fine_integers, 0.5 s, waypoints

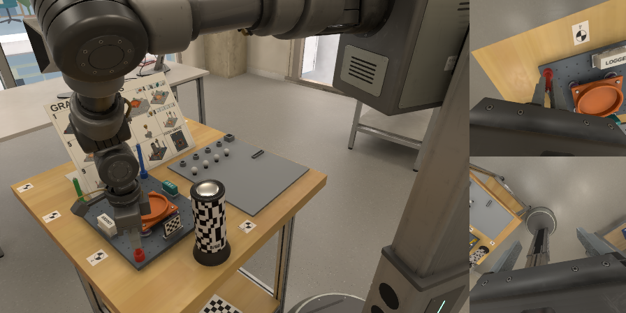R 330 -201 489, 0 0 -100, 0 -100 0, 110. L 115 649 76, 0 0 -100, 100 -2 0, 11. Base. Camera -428 604 601, 80 -28 -53, -34 -94 -1
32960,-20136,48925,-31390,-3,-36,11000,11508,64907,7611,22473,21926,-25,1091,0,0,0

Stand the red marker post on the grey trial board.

32976,-20150,48906,-31392,0,-58,11000,11547,64875,6607,22475,21927,-11,0,0,6,-4
